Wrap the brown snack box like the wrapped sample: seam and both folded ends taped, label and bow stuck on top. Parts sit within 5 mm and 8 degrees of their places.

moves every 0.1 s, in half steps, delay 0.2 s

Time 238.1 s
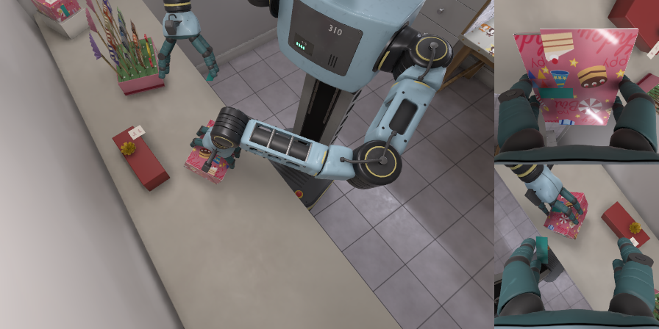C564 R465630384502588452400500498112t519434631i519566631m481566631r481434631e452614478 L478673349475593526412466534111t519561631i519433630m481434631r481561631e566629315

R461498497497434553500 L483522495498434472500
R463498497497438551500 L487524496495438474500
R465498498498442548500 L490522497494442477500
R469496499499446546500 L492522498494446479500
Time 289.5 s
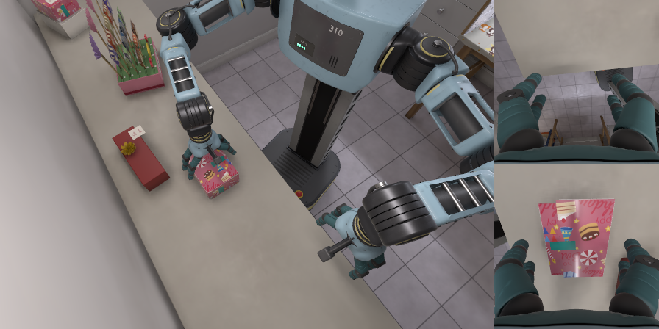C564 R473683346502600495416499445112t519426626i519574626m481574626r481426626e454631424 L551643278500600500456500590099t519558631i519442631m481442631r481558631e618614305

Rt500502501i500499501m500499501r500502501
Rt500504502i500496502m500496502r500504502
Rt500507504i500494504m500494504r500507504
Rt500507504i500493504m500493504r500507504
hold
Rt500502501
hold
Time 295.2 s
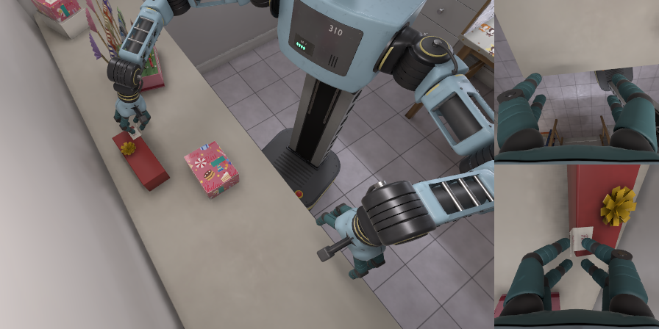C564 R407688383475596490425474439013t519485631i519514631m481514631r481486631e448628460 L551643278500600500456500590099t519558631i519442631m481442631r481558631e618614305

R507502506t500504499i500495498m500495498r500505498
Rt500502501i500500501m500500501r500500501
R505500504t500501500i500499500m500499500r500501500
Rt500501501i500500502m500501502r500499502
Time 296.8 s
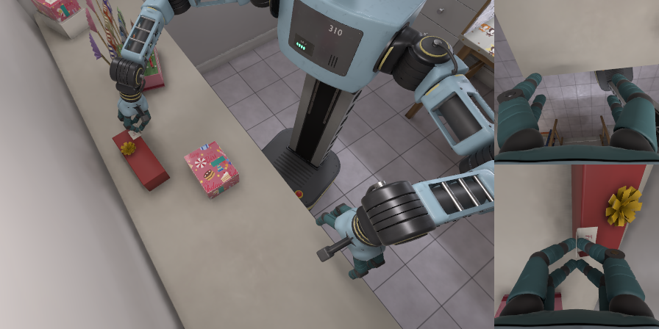C564 R408689384475596490425474439000t519494631i519507631m481506630r481494630e448628462 L551643278500600500456500590099t519558631i519442631m481442631r481558631e618614305

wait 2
R498496499t500509496i500486493m500487494r500513494
R495494496t500512494i500481490m500482490r500518490
R492492493i500480489r500519490
R490488493t500512494m500482490
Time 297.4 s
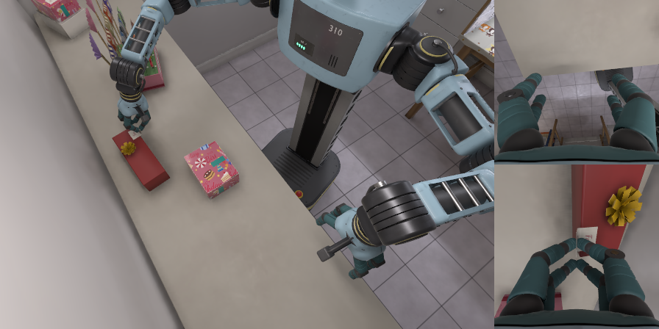C564 R408689384475596490425474439000t519494631i519507631m481506631r481494631e448628462 L551642278500600500456500590099t519558631i519442631m481442631r481558631e618614305

R490480493
R491470495
R500444500
R508424507
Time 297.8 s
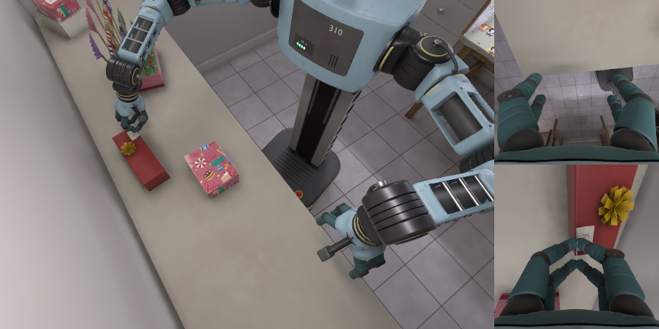C564 R406687383475596490425474439000t519495631i519506631m481505631r481494631e448627460 L551642278500600500456500590099t519558631i519442631m481442631r481558631e618614305

R510434507
R507460506
hold
hold
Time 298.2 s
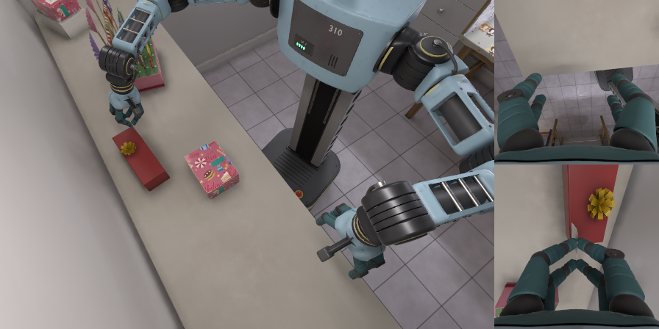C564 R406678383474596489425473439000t519495631i519506631m481505631r481494631e448625461 L551642278500600500456500590099t519558631i519442631m481442631r481558631e618614305

hold
hold
R515474492
R531452480498502499500
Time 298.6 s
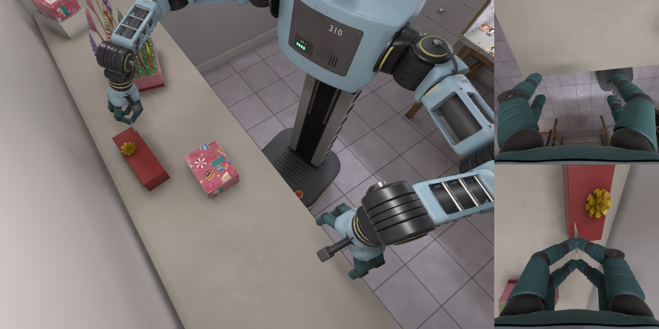C564 R407676383475596490425474439000t519495631i519506631m481505631r481494631e448624461 L551643278500600500456500590099t519558631i519442631m481442631r481558631e618614305

R555440464
R574444449499502498500
R594456436499504498500
R608464426497504497500
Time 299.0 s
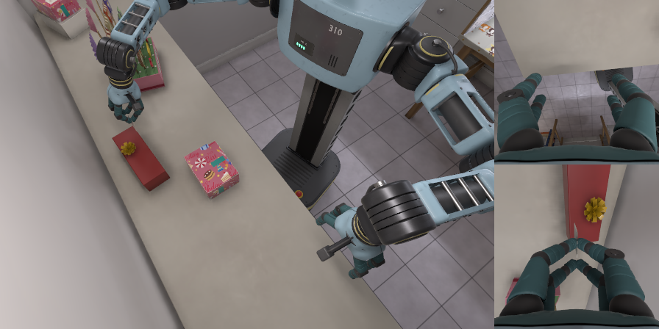C564 R410670380475596489425473440000t519495631i519506631m481505631r481494631e447623459 L551642278500600500456500590099t519558631i519442631m481442631r481558631e618614305

R623476416497504497500
R631484410497504497500e504498416
R637494405497504497500e510498405
R639502406497504497500
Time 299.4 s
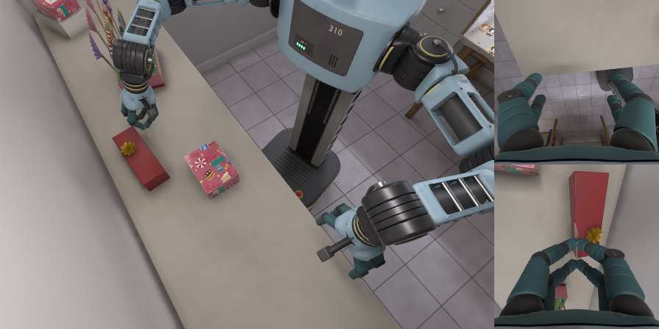C564 R427664369476596488423474442000t519495631i519506631m481505631r481494631e447622451 L551643278500600500456500590099t519558631i519442631m481442631r481558631e618614305

R633512410497504497500
R625520416497504497500
R612530425495502496500
R599540434495502496500
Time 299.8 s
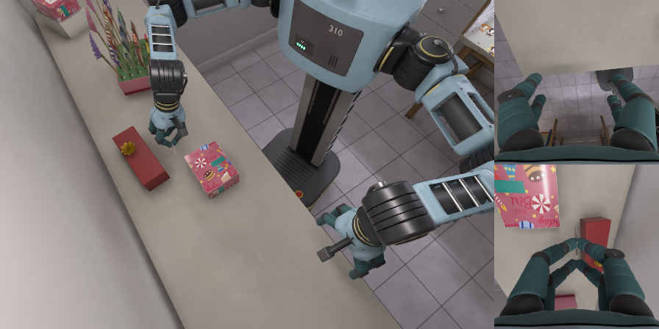C564 R449664353477596488421474444000t519495631i519506631m481505631r481494631e449622434 L551643278500600500456500590099t519558631i519442631m481442631r481558631e618614305

R578554448
R560560461496502499500
R535548479
hold
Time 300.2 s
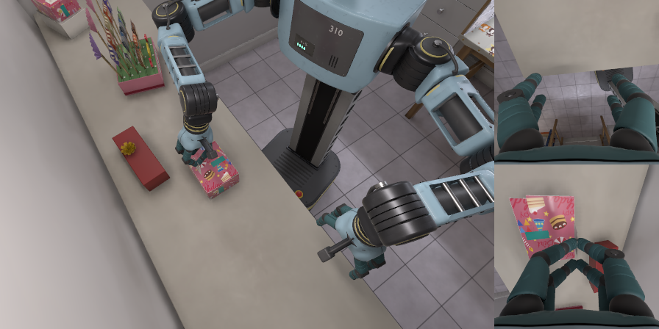C564 R466670341478597487420474446000t519495631i519506631m481505631r481494631e454625421 L551643277500600500456500590099t519558631i519442631m481442631r481558631e618614305

hold
R501502502
hold
hold
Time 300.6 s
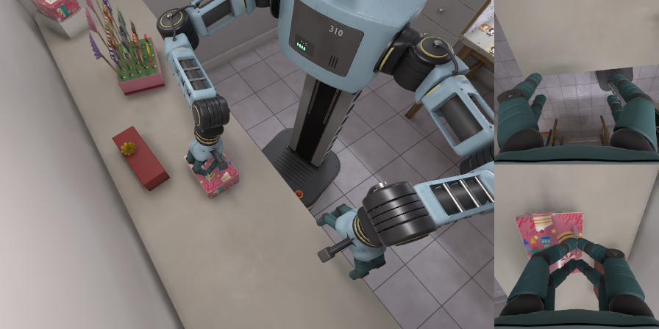C564 R470676338478596486420474447000t519495631i519506631m481505631r481494631e457628418 L551643277500600500456500590099t519558631i519442631m481442631r481558631e618614305

R494508498508502502500t500509496i500484492m500486493r500514493
R489518497513502506500t500507497i500487493m500489494r500512494
R490522497513502506500t500506498i500489495m500491496r500510496
R496518501t500505498i500490495m500492496r500508496
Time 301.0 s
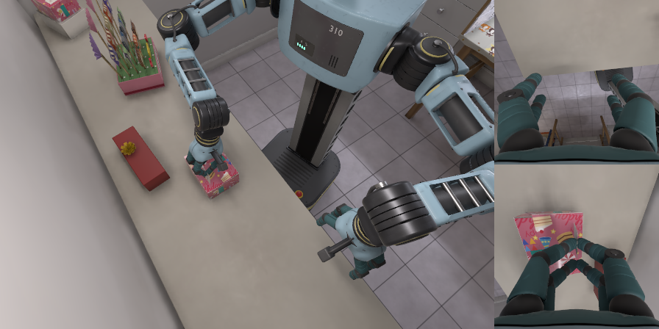C564 R470677337477597488419474447000t519495631i519506631m481505631r481494631e457628417 L551643278500600500456500590099t519558631i519442631m481442631r481558631e618614305

R503512505t500504498i500491496m500493497r500507497
R509508511502500499500i500492496r500507497
R513506512504500495500t500504499i500493497m500494498r500506498
R513504512505502491500t500504499
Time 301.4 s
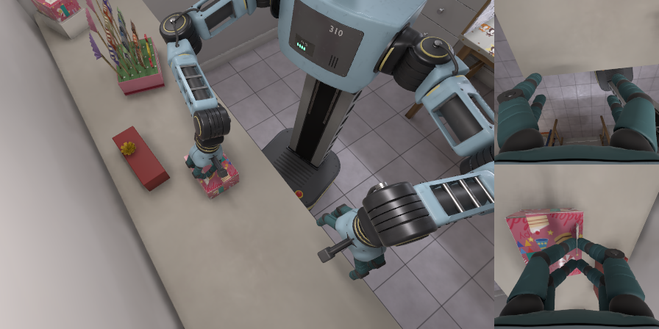C564 R469680337475597492420475446000t519494631i519506631m481506631r481494631e459628414 L551643277500600500456500590099t519558631i519442631m481442631r481558631e618614305

R510504509506502487500m500495498
R507504506508502486500r500505497
R505504506509502484500t500503498i500494497
R505502506509500484500
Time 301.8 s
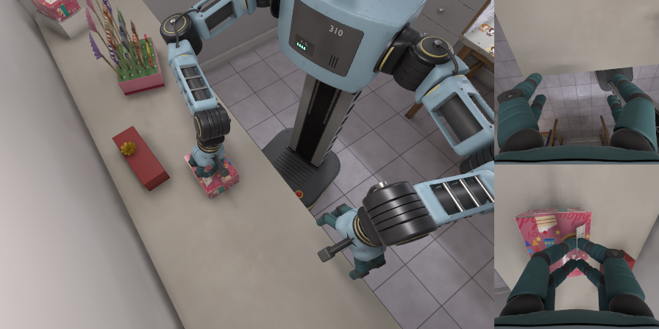C564 R471681338480598495418481446000t519494631i519507631m481506631r481494631e459629414 L551643277500600500456500590099t519558631i519442631m481442631r481558631e618614305

R503502505509502484500t500503499r500505498
R501502504511502484500
R501504502511502483500
R501504502511500483500
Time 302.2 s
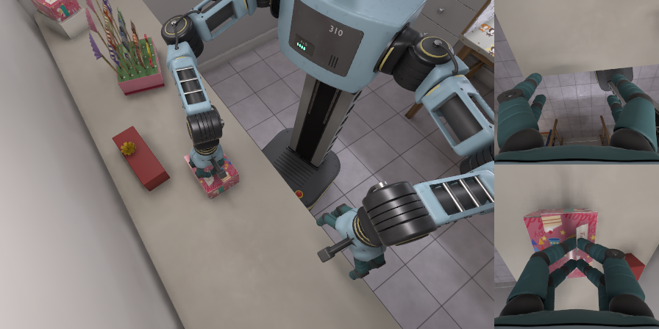C564 R472682339489599501416491446000t519494631i519507631m481506631r481493631e460629413 L551643277500600500456500590099t519558631i519442631m481442631r481558631e618614305

R501502502508500488500
hold
hold
hold
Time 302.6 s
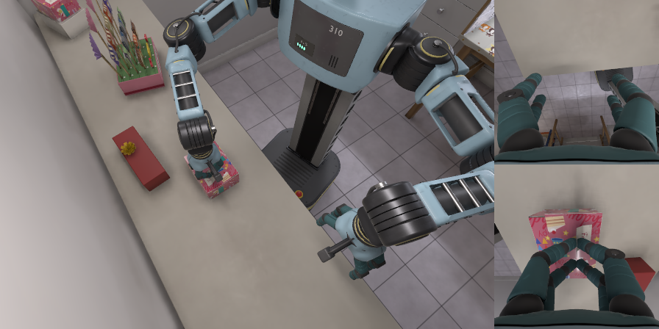C564 R472683339497600507416502446000t519494631i519507631m481506631r481493631e461630411 L551643277500600500456500590099t519558631i519442631m481442631r481558631e618614305

hold
hold
hold
R497500503
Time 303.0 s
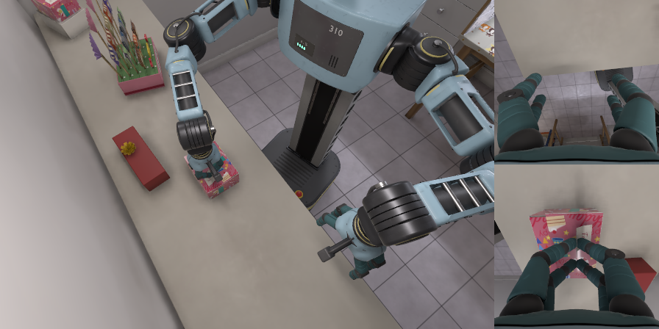C564 R472683339498600507416502446000t519494631i519507631m481506631r481493631e461630411 L551643278500600500456500590099t519558631i519442631m481442631r481558631e618614305

hold
hold
hold
R503498503
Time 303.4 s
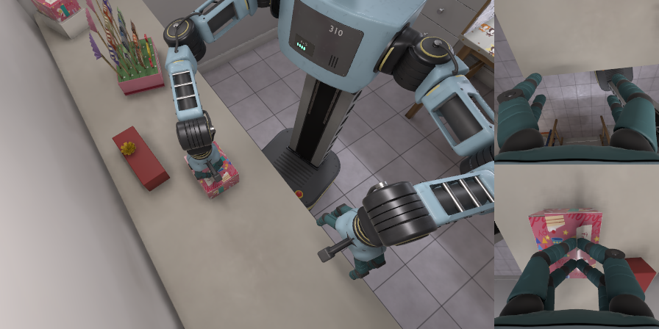C564 R472683339498600507416502446000t519494631i519507631m481506631r481493631e461630411 L551643277500600500456500590099t519558631i519442631m481442631r481558631e618614305

R504498501501500498500
R504500501504500495500
R502500501507502490500
R499502502509502484500
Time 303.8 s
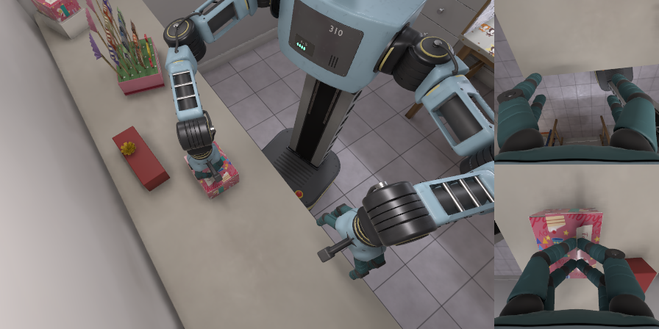C564 R472683339498600507416502446000t519494631i519507631m481506631r481493631e461630411 L551643277500600500456500590099t519558631i519442631m481442631r481558631e618614305

R499502502511502483500
R498504501511502483500
R499504502511502483500
R498504501510502482500
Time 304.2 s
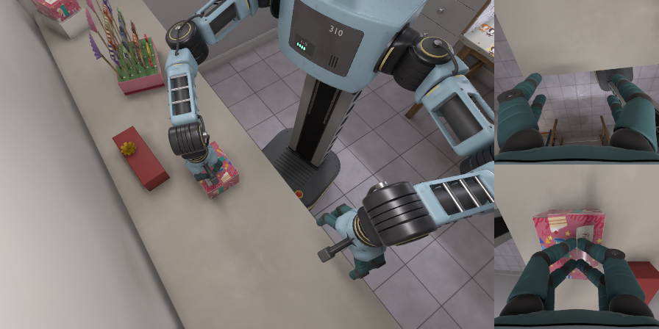C564 R472683339507599513416513447000t519494631i519507631m481506631r481493631e463630409 L551643277500600500456500590099t519558631i519442631m481442631r481558631e618614305

R499504502510502482500
R501506504
R503508505
R503508505
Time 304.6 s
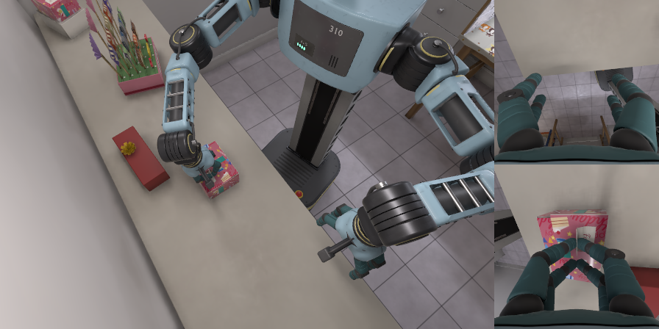C564 R472684339517597519417524449000t519494631i519507631m481506631r481493631e466630406 L551643277500600500456500590099t519558631i519442631m481442631r481558631e618614305

hold
R501502504500500500500
hold
hold
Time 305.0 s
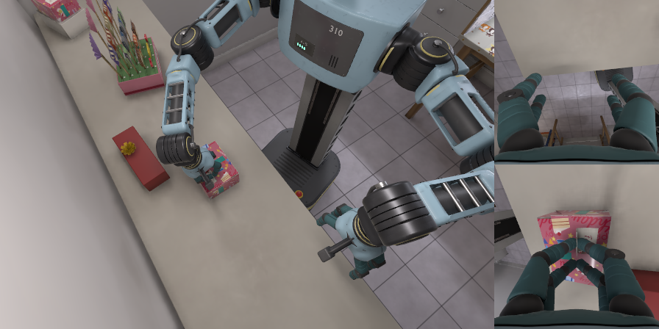C564 R473685339518596520417526450000t519494631i519507631m481506631r481493631e467631405 L551643278500600500456500590099t519558631i519442631m481442631r481558631e618614305

hold
R501500504502500501500
R501504504
R503514505
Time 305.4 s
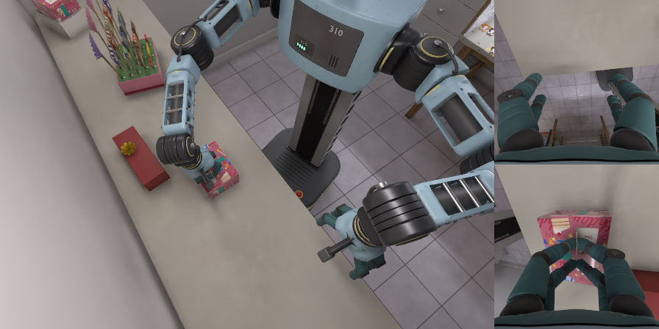C564 R473685339518596520418526450000t519494631i519507631m481506631r481493631e467631405 L551643277500600500456500590099t519558631i519442631m481442631r481558631e618614305

R503522505
R503520505
hold
Rt500504498i500496499
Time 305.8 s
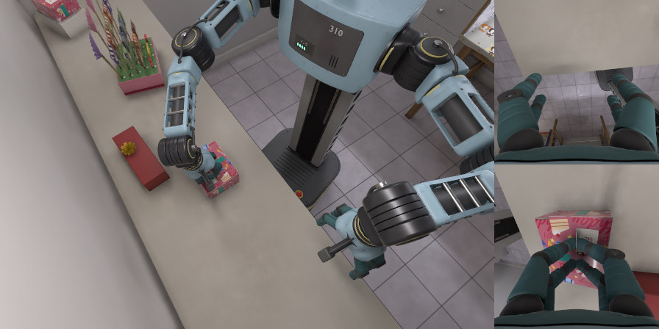C564 R473687339518596521417526450000t519493632i519506630m481506631r481493631e467631405 L551643278500600500456500590099t519558631i519442631m481442631r481558631e618614305

hold
hold
Rt500503499i500499500m500498499r500503499
Rt500501500i500501500m500501500r500501500
Rt500498500i500503500m500502500r500498500
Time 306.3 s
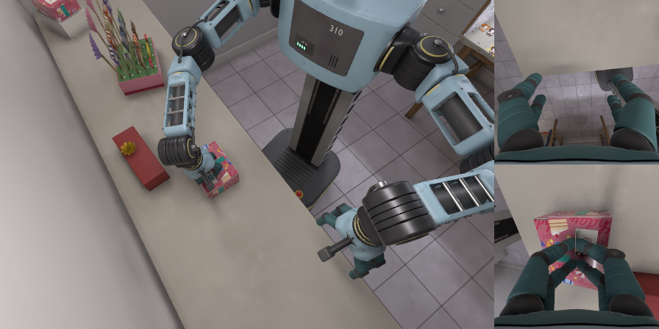C564 R473687339518596520417526450000t519493632i519505630m481506631r481493631e467632405 L551643278500600500456500590099t519558631i519442631m481442631r481558631e618614305

Rt500496500i500505500m500504500r500496500
Rt500496500i500505501
hold
Rt500497501i500506503m500504501
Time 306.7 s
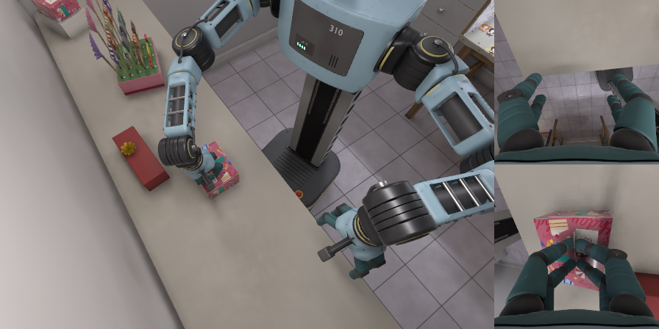C564 R473688339518596520417526450000t519491631i519506628m481507631r481491631e467632405 L551643278500600500456500590099t519558631i519442631m481442631r481558631e618614305

Ri500507503m500505501
R503504505i500508503
R507504506t500499500m500505502
R508504509t500494499i500515504m500511501r500496500
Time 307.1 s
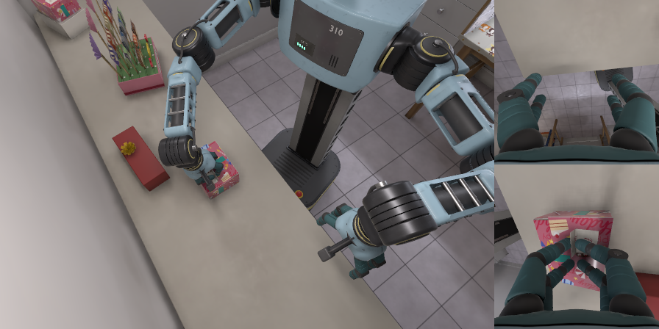C564 R473688339518596520417526450002t519488632i519506628m481508630r481489631e467632405 L551643278500600500456500590099t519558631i519442631m481442631r481558631e618614305

Ri500518505m500512502
Rt500494499i500520505m500513501r500496500
R503502505i500523506m500513502
R505502506t500496500i500524507m500512503
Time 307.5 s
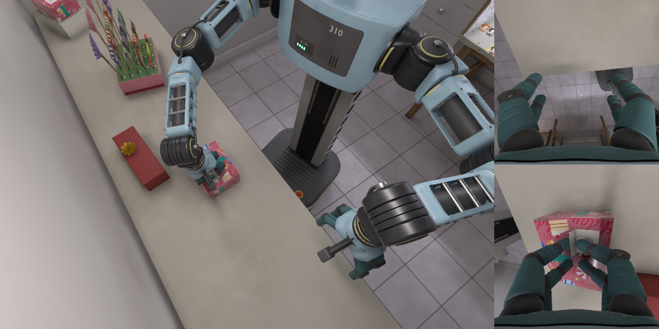C564 R474688340518596520417526450006t519485631i519507627m481511629r481486631e467632405 L551643277500600500456500590099t519558631i519442631m481442631r481558631e618614305

R508502509i500526507
R508502509502500501500i500526505m500510502r500497500
Ri500526504
Rt500501500i500525503
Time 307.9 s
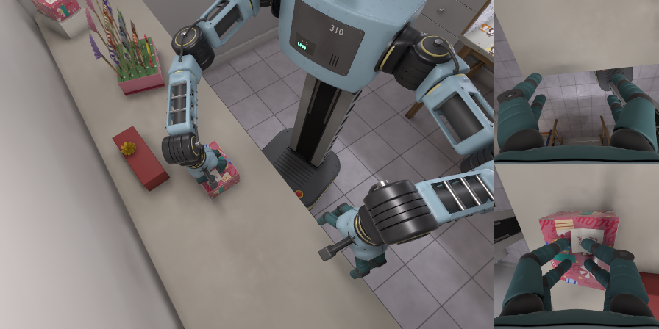C564 R475687340518596520417526450018t519481631i519515630m481520631r481485631e467632406 L552642278500600500456500590099t519558631i519442631m481442631r481558631e618614305

R503506505m500502500
R504506507i500523503m500499500
R504506507i500521503m500495500
R502504507m500493499
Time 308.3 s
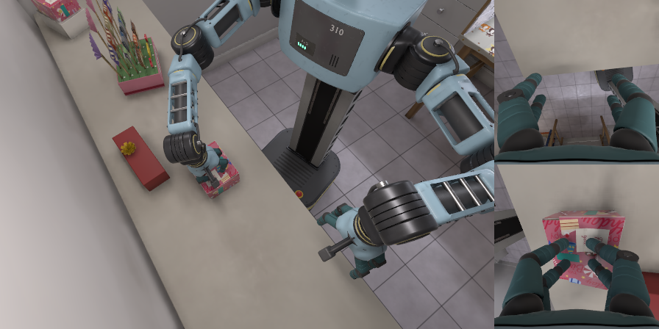C564 R476686341518596520417526450023t519482631i519522631m481526632r481482631e466632406 L552642278500600500456500590099t519558631i519442631m481442631r481558631e618614305

R501502504i500518503m500494499
R501502504i500516503m500496499
Ri500514503
Ri500512502
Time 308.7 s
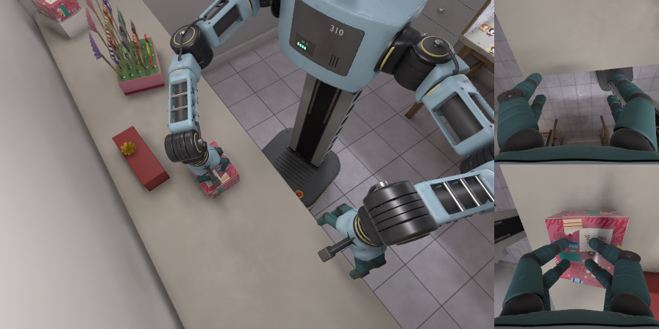C564 R476685341517596520417525450028t519482631i519526632m481520631r481482631e466632407 L552643278500600500456500590099t519558631i519442631m481442631r481558631e618614305

Ri500510502m500499500
Ri500508501
Ri500507501
Ri500505501
R502506507i500504501
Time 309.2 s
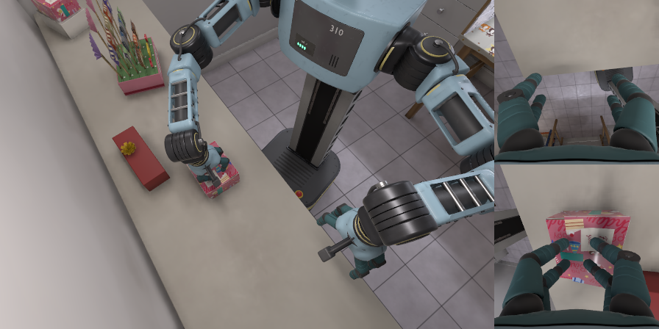C564 R477685341517596520417525450029t519482631i519527633m481518631r481482631e466632407 L552643278500600500456500590099t519558631i519442631m481442631r481558631e618614305

R504506507i500503501
R505506510i500502501
R507506511i500500501
Ri500498500
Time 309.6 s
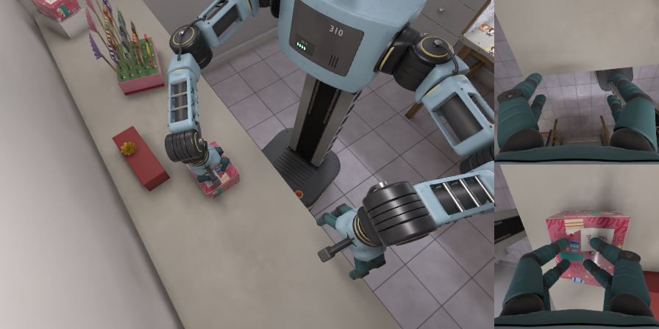C564 R477685341517596520417525450029t519482631i519527632m481518631r481482631e465632407 L551643277500600500456500590099t519558631i519442631m481442631r481558631e618614305

Ri500497500
Ri500496500
Ri500496500
Ri500496500
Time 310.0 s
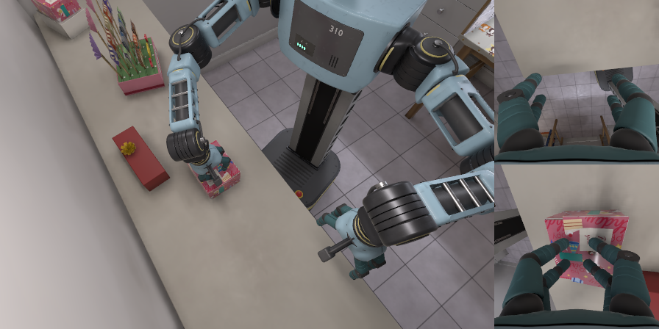C564 R477685342517596520417525450026t519482631i519525632m481518631r481482631e465632408 L551643278500600500456500590099t519558631i519442631m481442631r481558631e618614305

Ri500497500
Ri500498500
Ri500498500
R501500504
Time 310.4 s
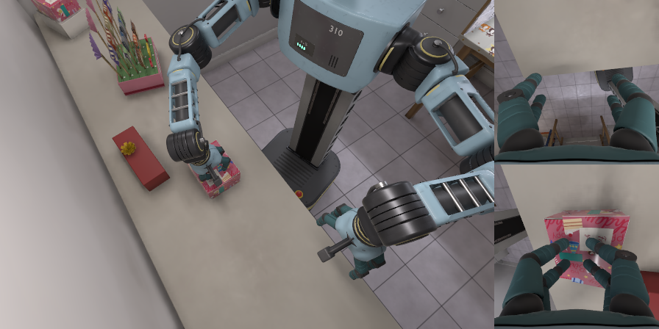C564 R477686342517596521417526450022t519482631i519520632m481518631r481482631e465632407 L551643277500600500456500590099t519558631i519442631m481442631r481558631e618614305

R501496504i500499500
R501488504
R501478502
R490480497i500499499
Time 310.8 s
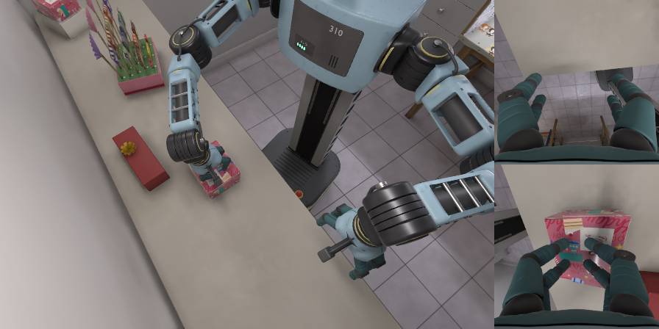C564 R478686342518596521417526450020t519482631i519519632m481518631r481482631e465632407 L551643277500600500456500590099t519558631i519442631m481442631r481558631e618614305

R471492485
R465512479
R471530485
R487534494
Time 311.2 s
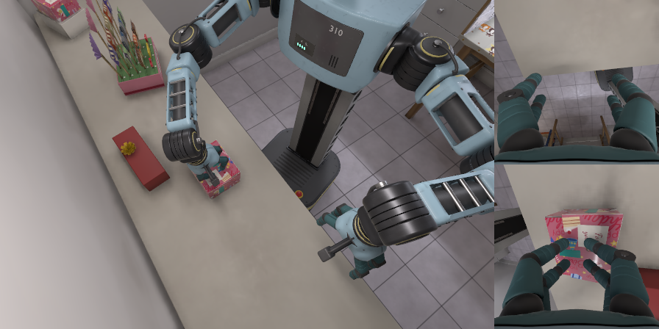C564 R475683340518596521417526450020t519482631i519518631m481518631r481482631e466631406 L551642278500600500456500590099t519558631i519442631m481442631r481558631e618614305

hold
R501512504i500502501
R503508505i500504503
R505498506i500505503
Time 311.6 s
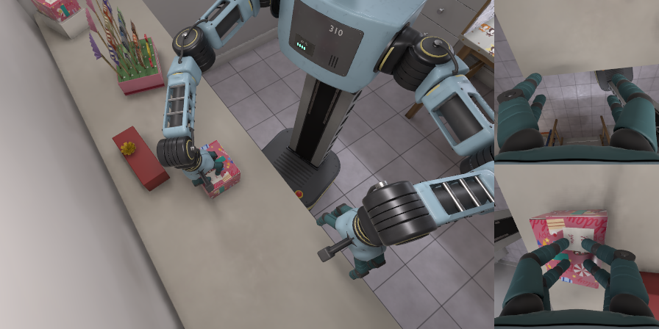C564 R472687339518596521417526450016t519482631i519514629m481518631r481482631e468631404 L551642278500600500456500590099t519558631i519442631m481442631r481558631e618614305

R507478506i500506504
R518472516i500507504
R538478528
R544500534i500501500
